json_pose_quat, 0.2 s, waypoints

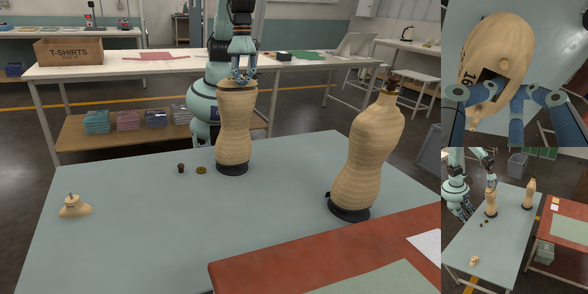R 458 -82 377, 16 0 -99, 99 1 16, 10, tips 0 -22 146, 5 6 145, -5 6 144. Base. Camera 1310 -446 635, -82 29 -49, 31 95 3
{"arm": {"position": [0.458, -0.082, 0.377], "rotation": [0.056, 0.702, 0.707, 0.057], "gripper": 0.010, "thumb": [0.000, -0.022, 0.146], "index": [0.005, 0.006, 0.145], "middle": [-0.005, 0.006, 0.144]}, "base": [0.000, 0.000, 0.000]}

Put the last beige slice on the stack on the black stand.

{"arm": {"position": [0.458, -0.082, 0.373], "rotation": [0.056, 0.702, 0.708, 0.056], "gripper": 0.008, "thumb": [0.000, 0.000, 0.135], "index": [-0.016, -0.009, 0.127], "middle": [0.015, -0.009, 0.127]}}
